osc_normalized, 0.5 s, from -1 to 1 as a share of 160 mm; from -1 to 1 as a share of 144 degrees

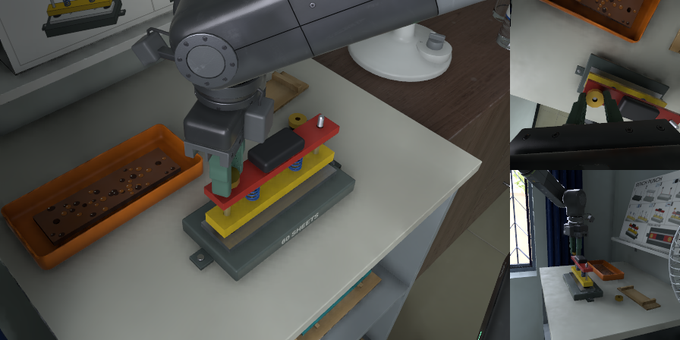R 504 139 132, 0 0 -100, 21 -98 0, 27. Camera 273 478 576, 34 -59 -73, -85 -53 3

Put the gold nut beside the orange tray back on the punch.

[0.002, 0.003, -0.014, 0.000, 0.000, -0.362, 0.99]
